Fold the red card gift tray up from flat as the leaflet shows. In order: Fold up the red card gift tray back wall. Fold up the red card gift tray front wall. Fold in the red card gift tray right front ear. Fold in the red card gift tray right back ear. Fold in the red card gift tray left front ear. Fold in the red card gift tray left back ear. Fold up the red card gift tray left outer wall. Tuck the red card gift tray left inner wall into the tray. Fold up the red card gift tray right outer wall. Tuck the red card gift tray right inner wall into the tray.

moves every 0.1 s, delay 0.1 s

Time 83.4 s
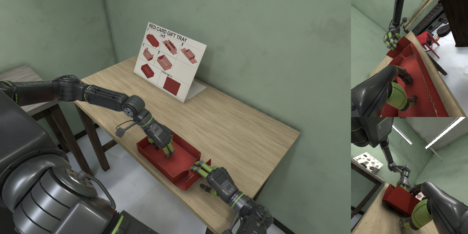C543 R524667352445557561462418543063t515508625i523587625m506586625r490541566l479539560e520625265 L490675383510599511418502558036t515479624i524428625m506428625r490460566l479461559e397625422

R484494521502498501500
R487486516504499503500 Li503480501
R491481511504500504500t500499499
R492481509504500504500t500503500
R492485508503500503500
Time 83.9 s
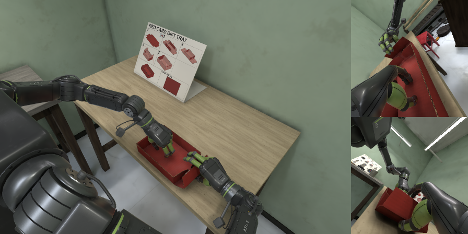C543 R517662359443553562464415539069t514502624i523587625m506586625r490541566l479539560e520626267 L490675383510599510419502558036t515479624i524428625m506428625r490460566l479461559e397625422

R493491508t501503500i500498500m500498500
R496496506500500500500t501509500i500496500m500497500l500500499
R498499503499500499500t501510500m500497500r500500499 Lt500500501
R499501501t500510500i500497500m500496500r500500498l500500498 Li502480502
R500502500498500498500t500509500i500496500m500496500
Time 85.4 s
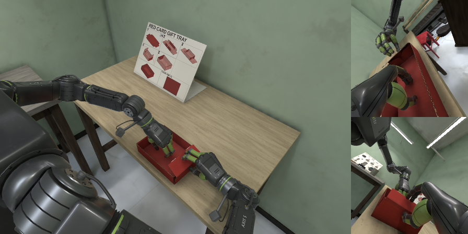C543 R515661362444557560461418542033t515522624i523571625m506570624r490541563l479540557e521625266 L490675383509599511419501558036t515479625i523427625m506428625r490460566l479461559e397625422

Rt500499500i500501500m500502500r500500502l500500502 Lt499500499i503480501
hold
Rm500502501r500500502 Li504480501
R500500500r500500502l500499501
R500500500
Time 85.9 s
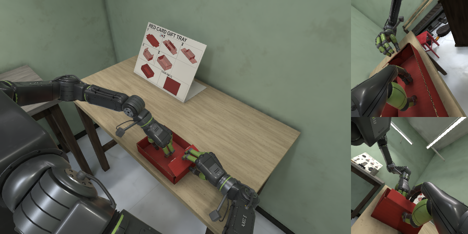C543 R515661362444557560461418542035t515522624i523571625m506572625r490541566l479539559e521625266 L490675383510599511419502558036t515479624i524428625m506428625r490460566l479461559e397625422

Lt500500501
R500500500499500500500m500499500
R498502503493500494500t500504500i500499500m500498499r500500499
R494506507484500486500t501507499i500498500m500496499r500500498l500500499 Li503480501
R493508508479500481500i500498500m500497499r500500497l500501498
R494508507477500479500t500505499i500497500m500497500 Lt501500500i502481502
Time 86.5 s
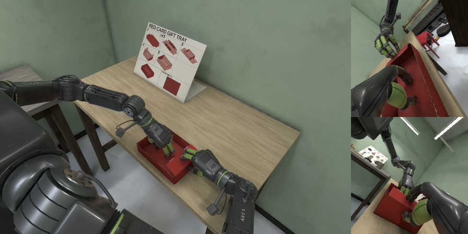C543 R513664363456576547448435556027t515527623i523570625m506568624r490541564l478539558e524618265 L490675383510599511418502558036t514479625i524428625m506428625r490460566l479461559e397625422

R496507506477500479500
R496506505478500480500t500503500m500498500 Lt501501500
R498506504480500482500t500503500i500498500m500498500 Li503480501
R499506503484500485500t500503500m500498500
R501505501487500488500t500504500i500498500m500497500
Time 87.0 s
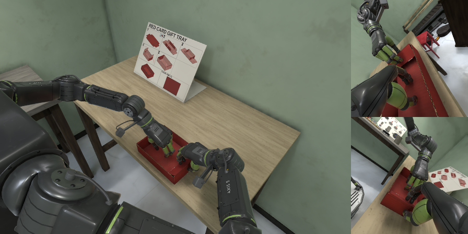C543 R512667364485597516434478571022t515529623i523567625m506566625r490541563l478540557e529610269 L490675383510599511419502558037t515479625i523428626m506428625r490460566l479461559e397625422

R502504499490501491500t501505499i500497499m500497499 Lt500499500
R503503498492501493500t501506499i500496499m500496499l501500499
R504503497495500495500t500506498m500496499r500500499
R503503497497499499500t500506498i500497499 Li503480500
R501504497497499502500t500506498i499496499m500496499
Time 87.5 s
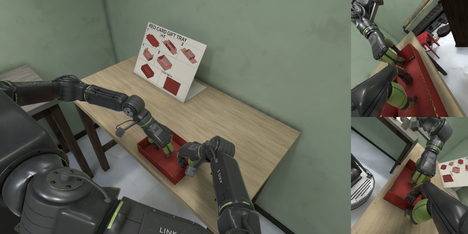C543 R514669363499600502432498574013t516535622i523563624m506563624r491540563l479540556e530608273 L490675383510599510419502558038t515479625i524425626m506428625r490460566l479461559e397625422

R498504498497498503500t501507498m500495499r499501499l500500499
R497505498498498504500 Li503486501
R496506498498498504500t502509498i500496499m500495499 Lt500501500
R496507498497498504500t502510497i500496499r500500499 Lt499501500i503487501
R496506498t503512496i500496499m500495498 Li503488501
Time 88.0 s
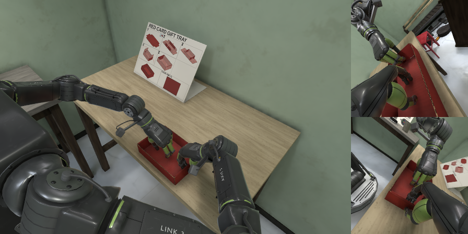C543 R513670362493600498430497572009t514536622i523560624m506560623r490541561l479540556e531609276 L490675383510599510418502558038t515479624i524424625m506428625r490460566l479461559e397625422

R496505498499499502500t503514496l500500499 Li503488501
Rt503515495i500496499m500495498 Li502489501
Rt504516495i499495499r500500499
Rt504516494m500494498 Li502489501
Rt504517493i499494498r500501499 Li502490502
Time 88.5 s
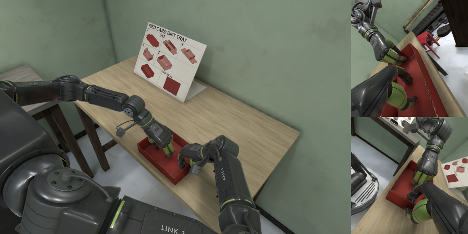C543 R514671362492600497430497571007t515537622i523559624m506559623r490541560l478540555e531609276 L490675383510599510418502558039t515480624i524425625m506428625r490460566l479461559e397625422

Rt504518493m499493498
Rt504518493i499494498l500501499 Li502490502
Rt504518493i499493498m499493497r500500499 Lt500499500i502490501
R495505500t505519492m500493497
R495506500t505520491m500492496
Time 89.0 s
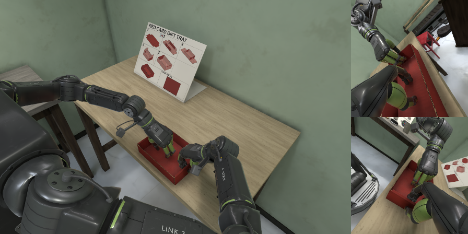C543 R514671362492600497430497571004t514538622i522557624m505558623r490542559l478541554e531609276 L490675383510599510419502558037t515479625i524427626m506428625r490460566l479461559e397625422

Rt505521491i499493497 Li502490501
Rt505521491i499493497r500501499l501500499
Rt505522491i499492497m500492497
Rt505523490m500492496 Lt501500500i502491502
Rt506523489m500491496
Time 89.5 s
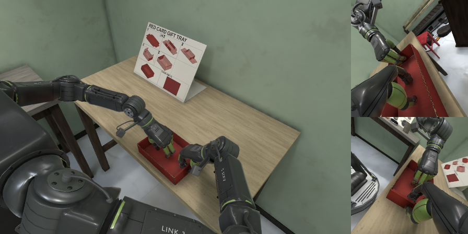C543 R514671362492600497430497571001t515540621i522556623m506556623r490542558l479541553e531609276 L490675383510599510418502558037t515479625i524427626m506428625r490460566l479461559e397625422

Rt506524488i499491496r500500499
Rt506525488m499491495 Li502491501
Rt506525487i499491496m499490495
Rt506526487i499490496l500501499
R494506501t506524488i499491496m499491495r499501499
R494509501t505519492i499494498m499493497
R494511501t503516493i499495498m499495497r500501499l500500499 Lt499500500
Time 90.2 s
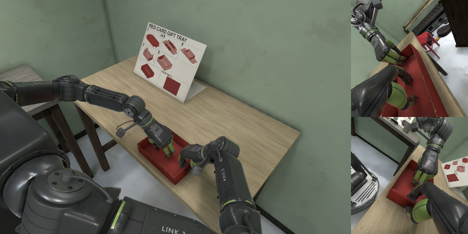C543 R514671362492600497430497571000t515540621i522556623m506556622r490543557l478542552e530609276 L490675383510599510418502558037t515479624i524427626m506428625r490460566l479461559e397625422

R495514501t502513495i500497499m500496498r500500499 Li502492501
R495516501t502512496i500498499m500497499
R496518500t502511497m500499500
R497519499t502511496i500499500 Li503494501
R497521499t501511496i500501500 Lt501500500
